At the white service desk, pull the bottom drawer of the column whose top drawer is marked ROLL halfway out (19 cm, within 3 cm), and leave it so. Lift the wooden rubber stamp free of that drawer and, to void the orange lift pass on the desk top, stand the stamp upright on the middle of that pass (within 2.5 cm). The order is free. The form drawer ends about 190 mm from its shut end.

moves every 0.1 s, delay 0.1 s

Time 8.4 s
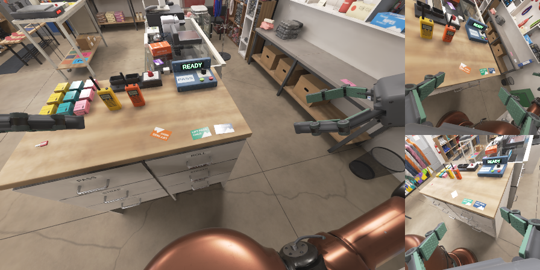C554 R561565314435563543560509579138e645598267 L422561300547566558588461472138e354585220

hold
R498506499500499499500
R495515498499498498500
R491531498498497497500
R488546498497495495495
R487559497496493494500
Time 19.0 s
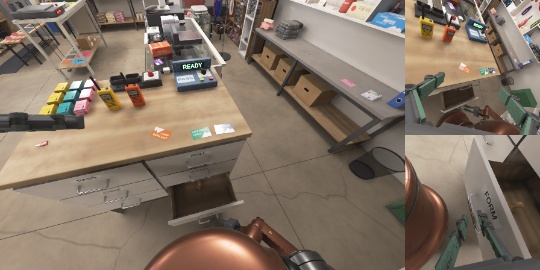C554 R516749264441577526480455587028e626682199 L422561300547566558588461472138e354585220

R520451528502508501500
R511456540502509501500
R502463548502509501505
R492473555502509501500
R485482558502509502511
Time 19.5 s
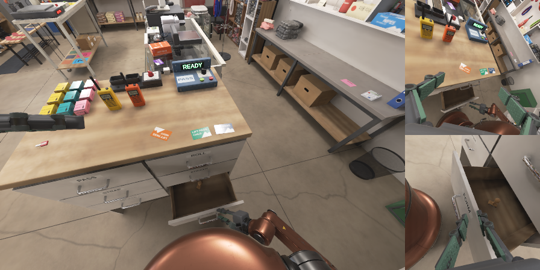C554 R523728278443575534491453588032e629681203 L422561300547566558588461472138e354585220

R480492559502509502500
R477500558502509502509
R475511556502509502500
R475522552502509502508e458533527
R476533545502508502500e460527518
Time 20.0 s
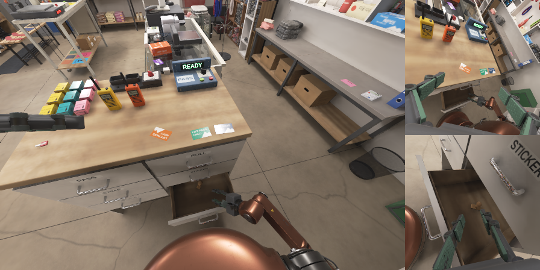C554 R515727302446573543503451587047e614697219 L422561300547566558588462472138e354585220

R477541539502507502503e462523511
R478545532501505501500
R479545527501504501500
R482538521
R486529515
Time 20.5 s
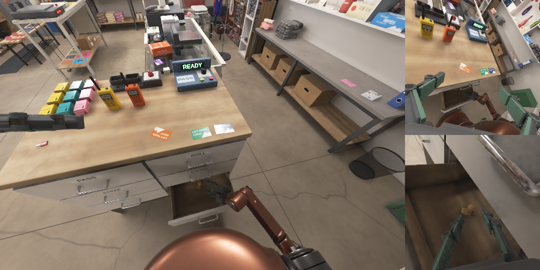C554 R506742317448571548511450586052e602704224 L422561300547566558588461472138e354585220

R491517509
R495508504
hold
hold
hold
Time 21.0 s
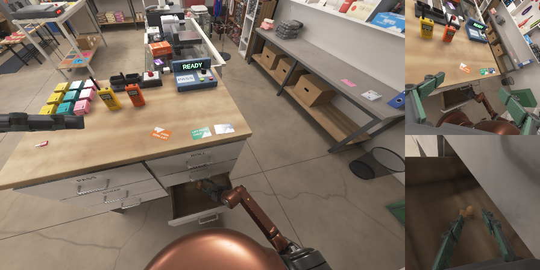C554 R502749321449571549512450585052e598706226 L422561300547566558588461472138e354585220

R496508503500500499500
R490517506
R484526511
R481529514
R482527514
R485522513
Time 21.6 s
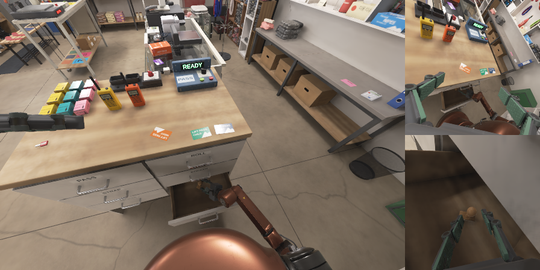C554 R497758324449571549512450586052e592708231 L422561300547566558588461472138e354585220

R488518511
R489514510
R493510506
hold
R499501501
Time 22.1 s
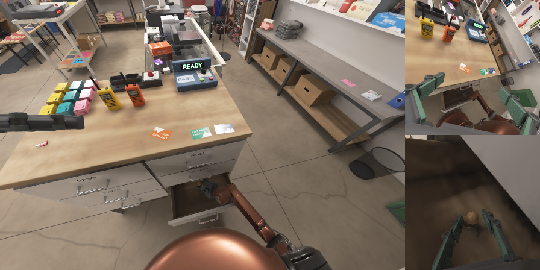C554 R492764329449571549512450586052e588709235 L422561300547566558588461472138e354585220

R500500500500499500468
hold
hold
hold
hold
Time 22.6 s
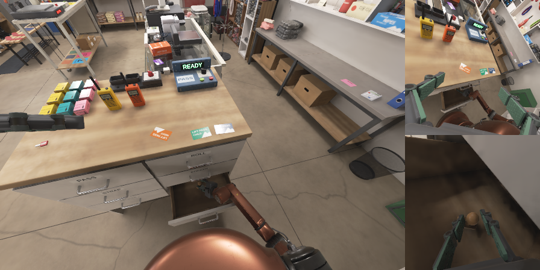C554 R492765329449571548511450586037e588709236 L422561300547566558588461472138e354585220

hold
hold
hold
hold
hold
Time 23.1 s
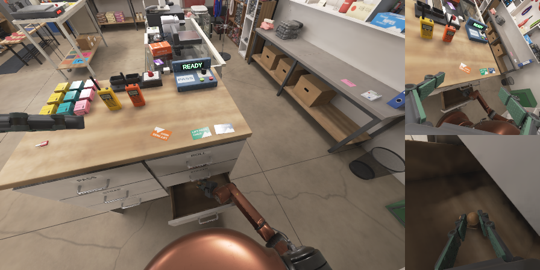C554 R492764329448571548511450586031e588709236 L422561300547566558588461472138e354585220

R506497496
R512490492
R522478486
R528465481e525492476
R536455478e532488474
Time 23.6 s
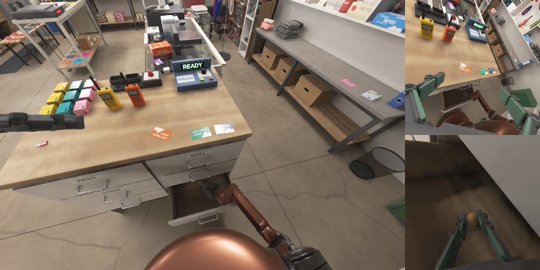C554 R495761326449571548511450586028e591708233 L422561300547566558588461472138e354585220

R540451478e536484475
R543448480e540481480
R543446481500500500500e541478484
R543445483
R542443485499500501500
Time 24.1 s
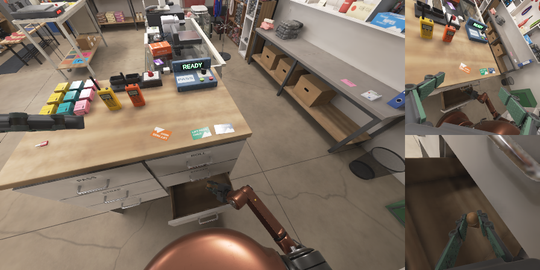C554 R511741318449571549511450586028e606702224 L422561300547566558588461472138e354585220

R540441487497498503500
R538440487494496505500
R534437489492494506500e543465513
R530435490491494507500
R524432492491493508500
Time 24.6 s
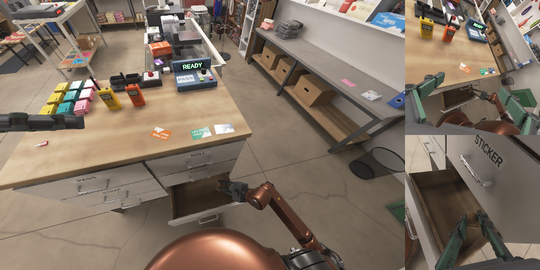C554 R528717312445571543510455589028e625689223 L422561300547566558588461472138e354585220

R519431493491493508500
R512429494492492509500
R506427495492492509500
R499427496493492509500e511480541
R493427497493492509500e506482548
